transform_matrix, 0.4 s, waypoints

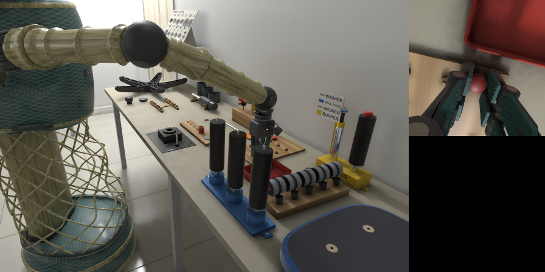R 911 -153 34, 0 0 -100, -87 -48 0, 20. Base. Camera 755 -1142 561, -6 91 -42, 100 6 0
matrix: 0.485 -0.875 -0.003 0.911 -0.875 -0.485 0.000 -0.153 -0.002 0.003 -1.000 0.034; gripper: 0.020
base: 0.000 0.000 0.000

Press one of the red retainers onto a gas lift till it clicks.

matrix: 0.484 -0.875 -0.001 0.876 -0.875 -0.484 0.001 -0.233 -0.001 0.000 -1.000 0.167; gripper: 0.000
